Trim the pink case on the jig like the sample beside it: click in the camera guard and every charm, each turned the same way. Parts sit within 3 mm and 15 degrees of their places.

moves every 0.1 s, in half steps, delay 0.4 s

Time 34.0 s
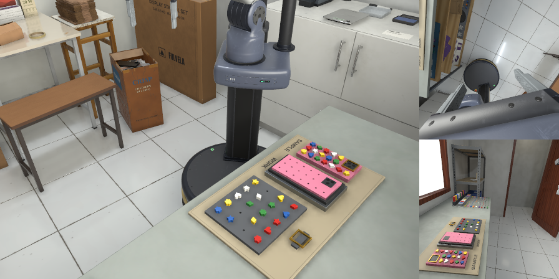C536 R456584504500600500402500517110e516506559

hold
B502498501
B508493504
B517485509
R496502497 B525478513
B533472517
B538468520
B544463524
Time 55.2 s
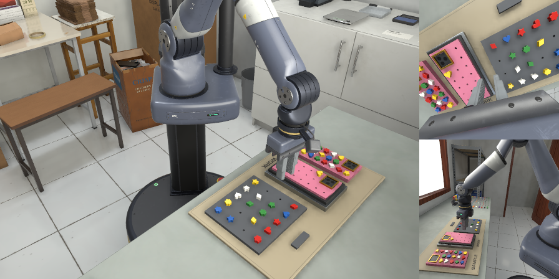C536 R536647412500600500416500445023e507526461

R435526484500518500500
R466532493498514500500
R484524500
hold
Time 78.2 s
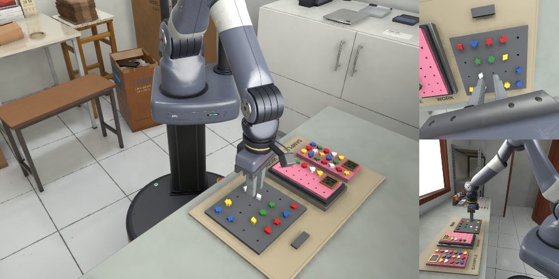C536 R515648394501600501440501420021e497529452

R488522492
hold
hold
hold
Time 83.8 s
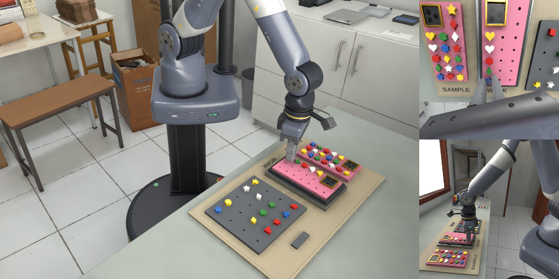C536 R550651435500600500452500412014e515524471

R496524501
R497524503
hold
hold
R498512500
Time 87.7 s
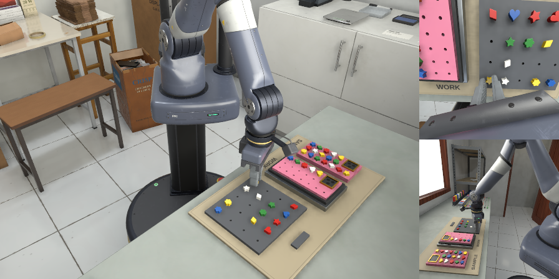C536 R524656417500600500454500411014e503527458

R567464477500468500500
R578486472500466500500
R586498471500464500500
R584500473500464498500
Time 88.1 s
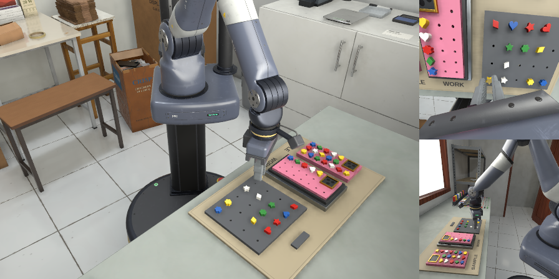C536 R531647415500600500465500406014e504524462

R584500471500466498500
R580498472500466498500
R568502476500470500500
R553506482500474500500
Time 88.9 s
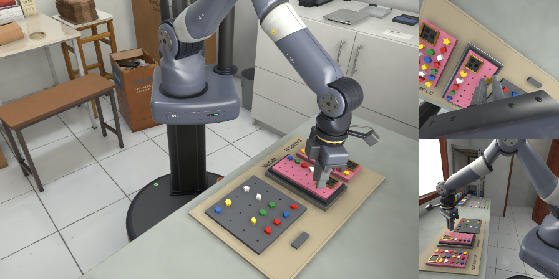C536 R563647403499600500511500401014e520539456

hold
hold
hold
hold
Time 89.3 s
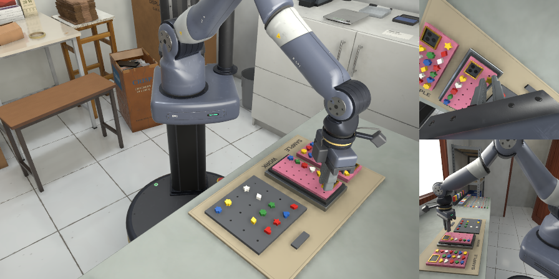C536 R564648403500600500513500401014e521539456

hold
R498506502
R500516502
R500518502
R500512502
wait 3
R497504503
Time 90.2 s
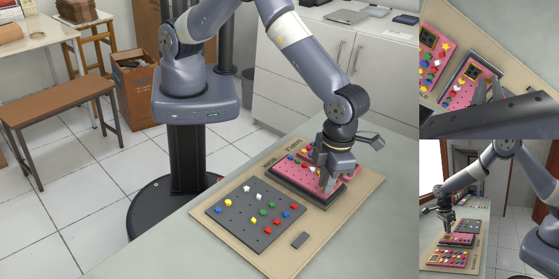C536 R564651403500600500513500401014e522541455

R497512503
R497518503
R497524503
hold
hold
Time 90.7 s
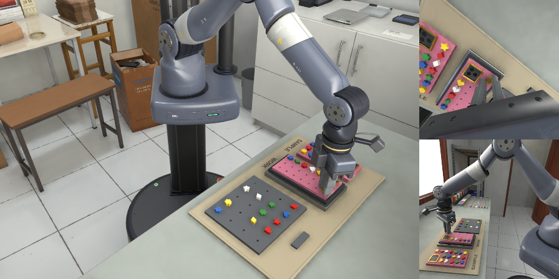C536 R564651403500600500513500401014e522541455

R497510503
R497500503500500500510
R497498503500500500504
hold
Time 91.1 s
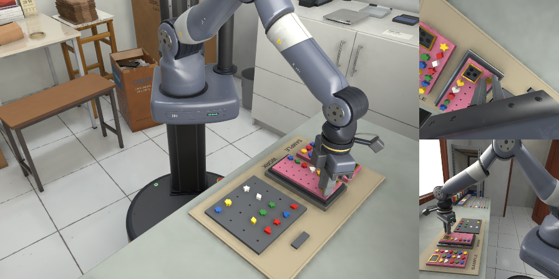C536 R564652403500600500513500401014e522541455

hold
R498494500
R498484500
R494476499
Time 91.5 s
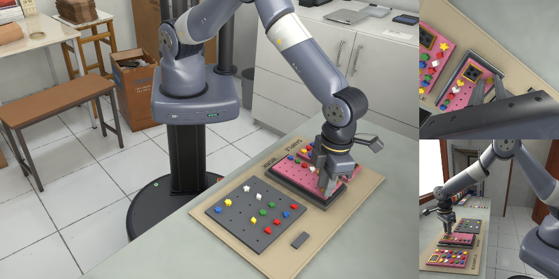C536 R564652403500600500513500401018e522541455

R467478489500510500500
R435486476500520500500
R419500469500526500500
R426514472500526500500
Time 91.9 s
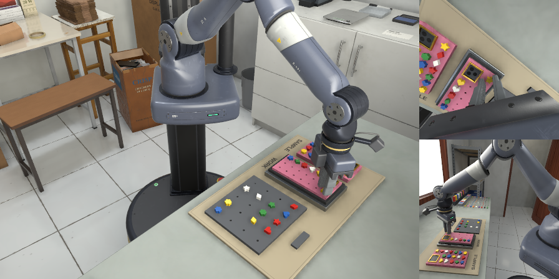C536 R564650403500600500513500401018e521540456

R446526479500524500500
R466532487500520500500
R485522497500512500500
hold
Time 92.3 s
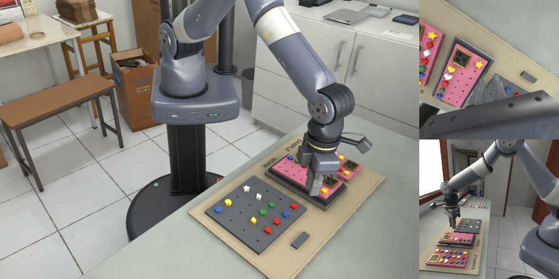C536 R551648398500600500498500400018e514537453

hold
hold
R498506500500496500500
R496514501500494500500
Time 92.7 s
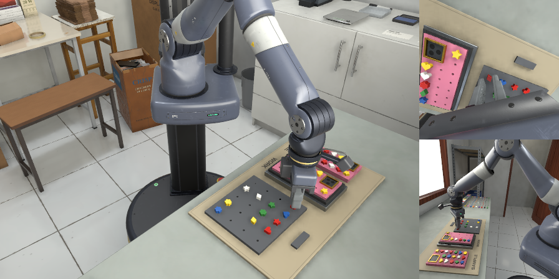C536 R545654395500600500485500401018e512539450

R496512501
R498506502
hold
hold
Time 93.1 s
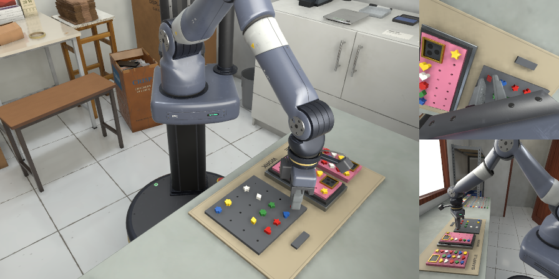C536 R545656395500600500488500401018e513540449

R498500500500500500481
hold
hold
R498498502
hold
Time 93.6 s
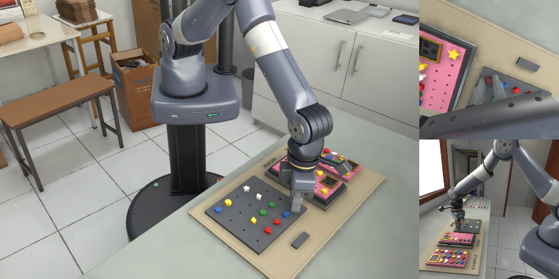C536 R545656395500600500488500401018e513541449

hold
hold
R498484500
R498470502500502500500
R501464506500512500500
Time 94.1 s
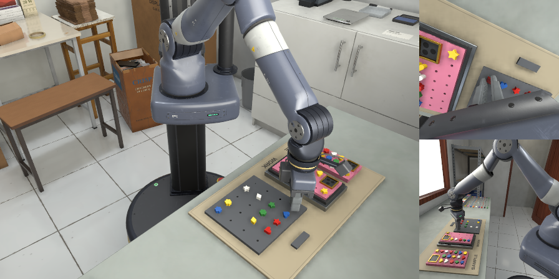C536 R545657395500600500488500401011e513541449

R506466509500522500500
R513470511500530500500
R518476516500532500500
R523484519500532500500
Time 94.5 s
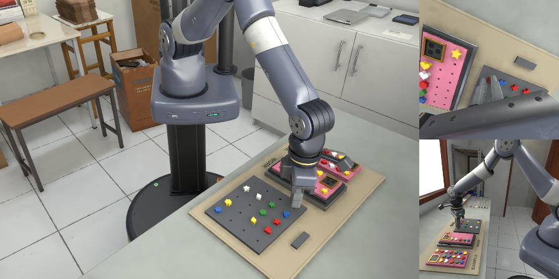C536 R545651396500600500482500402011e512538451

R526488523500534500500
R526492523500534498500
R526496523500532498500
R525498521500532500500
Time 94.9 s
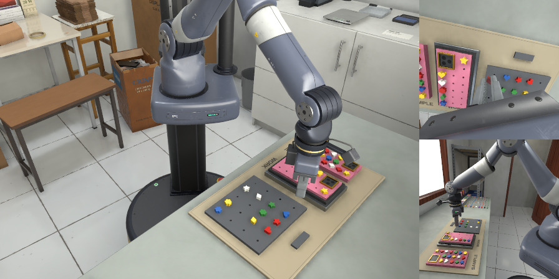C536 R550647399500600500459500409011e513536454

R525500521500532500500
R526504523500530500500
R523504521500524500500
R513502511500514498500
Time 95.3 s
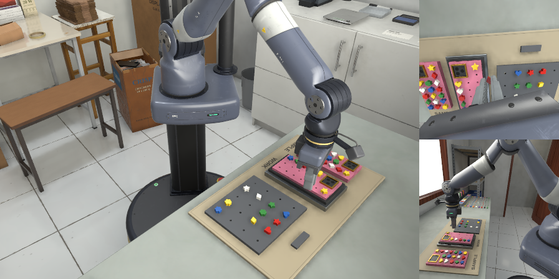C536 R555646403500600500440500420011e516535457

R503500503
hold
hold
R498510502500498500500
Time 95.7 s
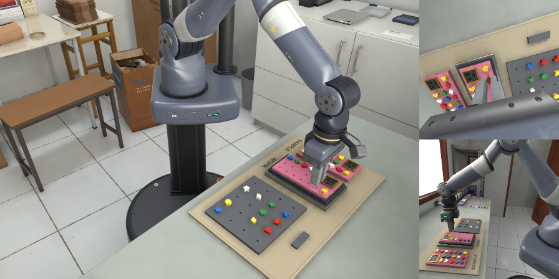C536 R560647407500600500427500432011e519536458

R498520502
R498520502
R498512500
hold
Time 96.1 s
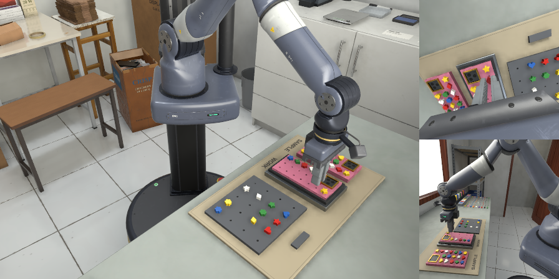C536 R560649407500600500427500431011e519536458

hold
R498506502
R497512503
R497518503
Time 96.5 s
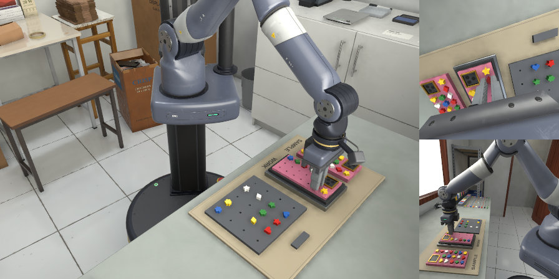C536 R560651407500600500427500431011e520538457

R497524503
R497526503
hold
hold
R498510502
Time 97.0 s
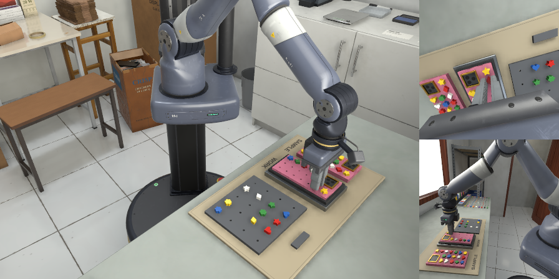C536 R560651407501600499427500431011e520538457

R498502502502500502510
R498498502500500502504
R498494502
R498482502
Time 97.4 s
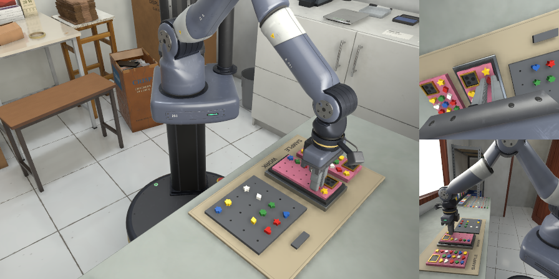C536 R560652407501600499427500431011e520538457

R492472500500502498500
R460476497500512498500
R423486495500524500503
R402492493500532500500
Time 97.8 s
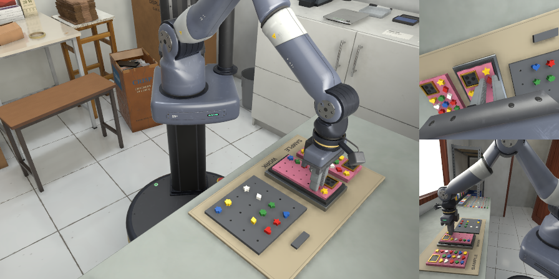C536 R560651407499600500427499431015e520537457

R396498493500536500500
R393506491500536500500
R400514494500536500500
R427526496500532500500
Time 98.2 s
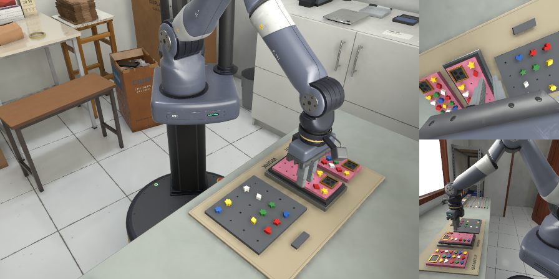C536 R547647406500600500418500443018e512531458

R461532499500526500500
R484524500500514502500
hold
R498500502500500500500
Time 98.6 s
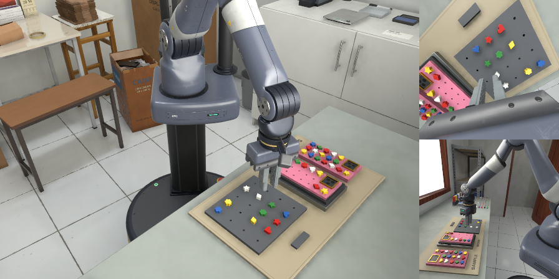C536 R526652404501600500405501469018e503529455

hold
hold
R498506500500498500500
R498514500500496500500
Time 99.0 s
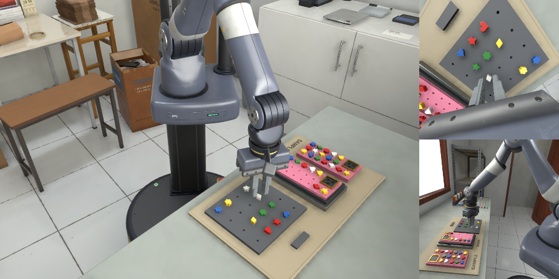C536 R525654404500600500404500473018e502530454

R498512500500496500500
R500506502
R498502502
hold
R498500500
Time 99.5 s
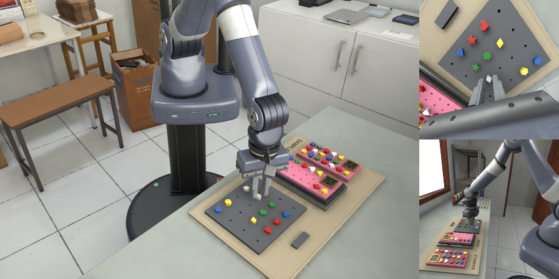C536 R525656404500600500404500471018e503532452

R500500500500500500481
hold
R498498502
hold
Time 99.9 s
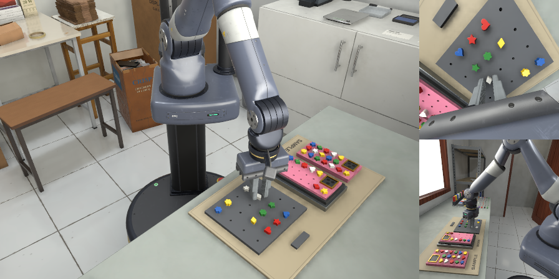C536 R525656404500600500404500471018e503532452

hold
hold
R498484502
R502470502500498500500
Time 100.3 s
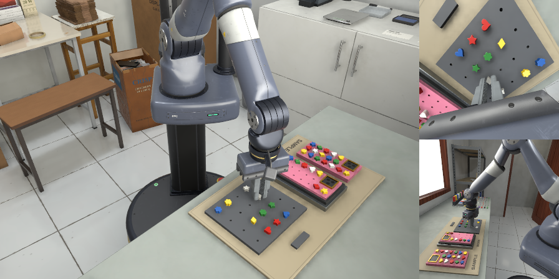C536 R525657404500600500404500471011e503532452

R524454507500488500500
R548448512500476500500
R569464517500470500500
R582486520500466500500
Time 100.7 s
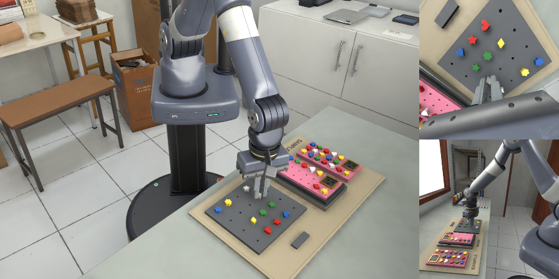C536 R526653404500600500405500469011e503530454

R587498522500466500500
R587498521500466498500
R569502517500470498500
R554506514500474498500
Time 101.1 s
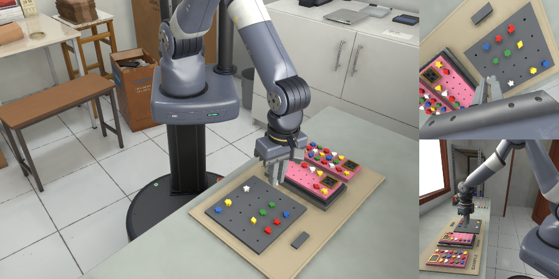C536 R542646408499600500415499448011e508529459

R528504508
R507500503500496500500
R498498500
hold
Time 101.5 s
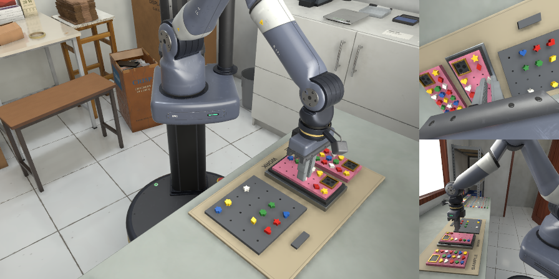C536 R555647410500600500426500432011e516532460

R498500500
R498508500
R498518500
R498518500
R498512500
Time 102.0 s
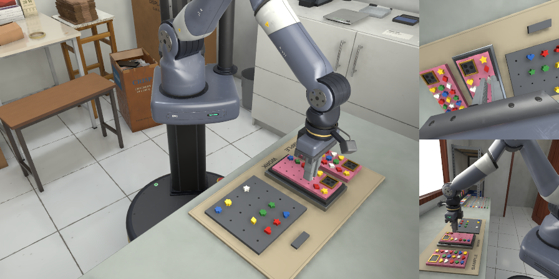C536 R556647411500600500428500431011e517533460

hold
hold
R498500500
hold
